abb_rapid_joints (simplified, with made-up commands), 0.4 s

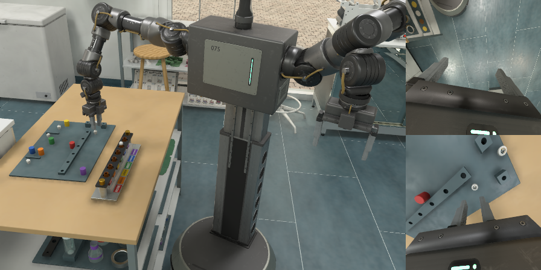R joints 53 101 -113 103 -31 -4 -1, 146 -653 69, 0 0 -100, -100 3 0, 29. L joints -21 137 25 110 -69 39 137, 435 436 482, 0 0 -100, 0 100 0, 110. Torso joints 852. Base. Camera 1307 474 990, -77 -37 -52, -46 89 4
T_ROB_R: MoveAbsJ [53.3,101.2,-112.6,102.6,-31.0,-4.0,-0.6], v10, fine, tool0;
T_ROB_R: g_MoveTo 28.7;
T_ROB_L: MoveAbsJ [-20.6,136.7,25.4,110.1,-69.4,38.8,136.6], v10, fine, tool0;
T_ROB_L: g_MoveTo 110.0;
Set_torso [852.1];
Set_base [0.0,0.0,0.0];

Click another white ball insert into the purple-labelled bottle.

T_ROB_R: MoveAbsJ [51.4,99.2,-115.4,97.0,-26.1,-0.8,-6.7], v80, fine, tool0;
T_ROB_L: MoveAbsJ [-20.5,136.7,25.4,110.2,-69.4,38.8,136.6], v10, fine, tool0;
Set_base [-0.1,-0.1,0.0];
